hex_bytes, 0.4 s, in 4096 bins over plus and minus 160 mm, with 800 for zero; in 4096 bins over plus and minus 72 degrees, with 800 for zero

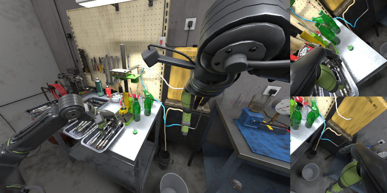R 121 187 226, 0 100 0, 38 0 93, 96, tips 15 -12 123, 21 106 124, 4 106 125, -13 107 122, -28 104 102. L -176 374 345, -1 100 -1, -48 -1 -87, 46, tips 15 -17 124, 24 -77 125, 7 -78 125, -10 -40 67, -22 -39 60. Camera 521, 0 47 88, 100 0 0

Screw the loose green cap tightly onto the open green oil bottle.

7FF800800800800800000800800800800800800800800800800800800800800800900454932804802831843800800800800800800800800800800800800800800800
